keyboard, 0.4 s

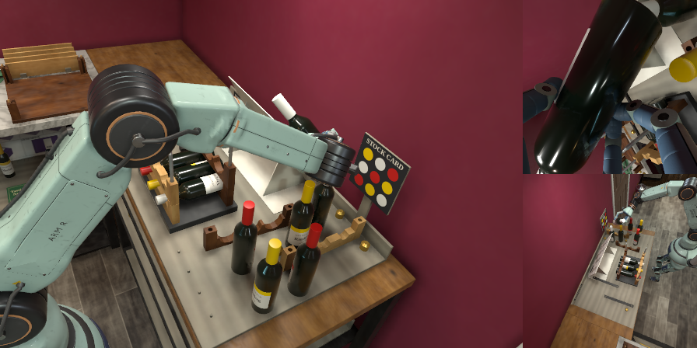R 167 540 730, 1 54 84, -71 60 -38, 37, tips 0 -60 146, 6 8 143, -6 8 143. Base. Camera 868, 7 65 76, 99 -11 0

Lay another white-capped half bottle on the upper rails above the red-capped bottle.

> a75 r9 w59 k7 q13 l13 x15 index 3 -1 2 middle -2 -1 1
